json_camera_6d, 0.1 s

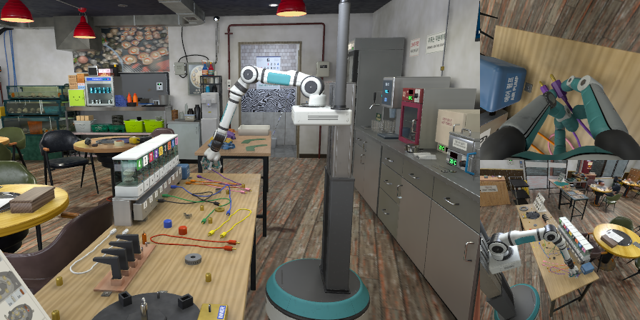R -209 48 2368, -36 76 54, 60 63 -50, 39, tips 0 28 99, 14 -2 144, 16 22 108, -16 22 109, -13 -2 143. Base. Camera 1418, -1 -98 -21
{"arm": {"position": [-0.209, 0.048, 2.368], "rotation": [0.717, -0.147, 0.681, 0.600, 0.628, -0.495], "gripper": 0.039, "thumb": [0.000, 0.028, 0.099], "index": [0.014, -0.002, 0.144], "middle": [0.016, 0.022, 0.108], "ring": [-0.016, 0.022, 0.109], "little": [-0.013, -0.002, 0.143]}, "base": [0.000, 0.000, 0.000]}

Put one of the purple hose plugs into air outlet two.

{"arm": {"position": [-0.200, 0.005, 2.346], "rotation": [0.714, -0.151, 0.683, 0.605, 0.624, -0.495], "gripper": 0.039, "thumb": [0.000, 0.028, 0.099], "index": [-0.002, 0.000, 0.135], "middle": [0.016, 0.022, 0.108], "ring": [-0.016, 0.022, 0.109], "little": [0.002, -0.001, 0.134]}, "base": [0.000, 0.000, 0.000]}
